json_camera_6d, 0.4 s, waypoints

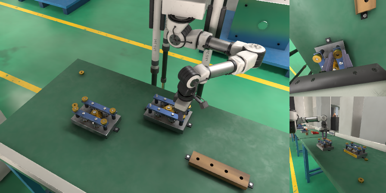R 164 82 1009, 1 69 73, -50 63 -59, 27. Base. Camera 887, -1 -69 -73
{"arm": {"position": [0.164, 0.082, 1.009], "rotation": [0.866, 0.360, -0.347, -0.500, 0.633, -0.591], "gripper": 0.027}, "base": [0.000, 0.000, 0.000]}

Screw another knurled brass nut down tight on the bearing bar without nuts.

{"arm": {"position": [0.164, 0.081, 1.009], "rotation": [0.130, 0.721, -0.680, -0.992, 0.100, -0.084], "gripper": 0.019}, "base": [0.000, 0.000, 0.000]}
